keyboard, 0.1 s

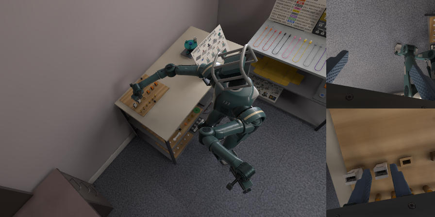R -447 1471 986, -20 97 16, 63 0 78, 34. L 216 1170 219, 0 100 0, -41 0 91, 110. Base. Camera 1548, -13 85 50, 99 15 0

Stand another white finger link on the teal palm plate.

R> f4
